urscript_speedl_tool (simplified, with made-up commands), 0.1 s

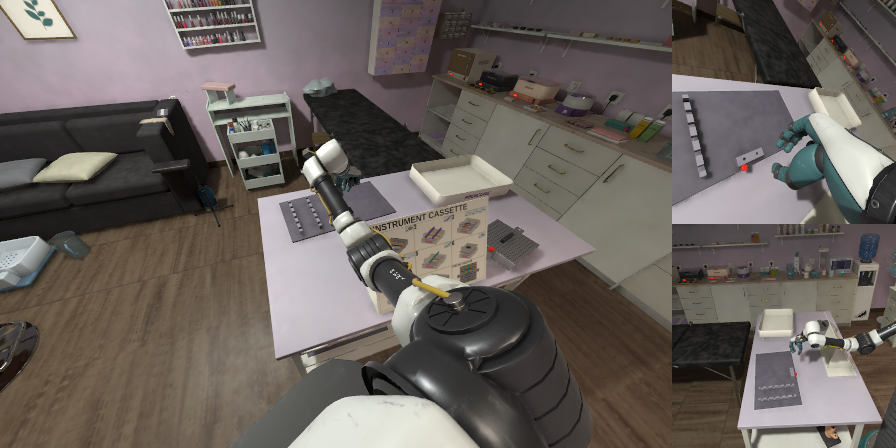R 28 506 675, 0 100 0, 48 0 88, 23, tips 15 28 124, 24 66 125, 6 66 125, -10 40 66, -21 39 60. Base. Head -40 45. Camera 713, 0 71 70, 100 0 0

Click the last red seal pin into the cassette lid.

speedl(in_tool([0.011, -0.001, 0.205, 0.00, 0.00, 0.00]), a=5)
rq_move(194)
set_thumb([0.000, 0.000, 0.000])
set_index([0.000, 0.000, 0.000])
set_middle([0.000, 0.000, 0.000])
set_ring([0.000, 0.000, 0.000])
set_little([0.000, 0.000, 0.000])
set_base([0.000, 0.000, 0.00])
set_head([0.00, 0.00])
